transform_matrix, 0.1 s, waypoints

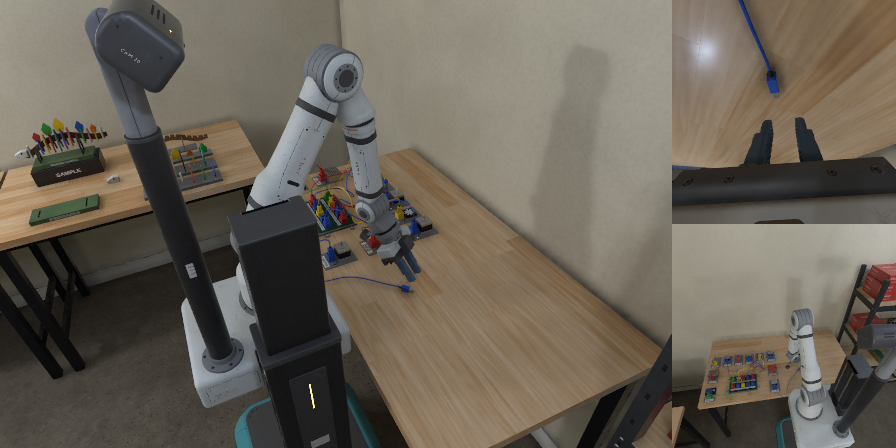R 13 -376 69, -42 -32 -85, 59 -81 2, 26. Base. Camera -748 101 910, 76 -27 -60, -38 -92 -7
matrix: 0.695 0.585 -0.418 0.013 0.487 -0.811 -0.325 -0.376 -0.529 0.022 -0.849 0.069; gripper: 0.026
base: 0.000 0.000 0.000

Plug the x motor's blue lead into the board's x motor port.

matrix: 0.695 0.596 -0.403 0.013 0.515 -0.803 -0.299 -0.367 -0.502 0.000 -0.865 0.058
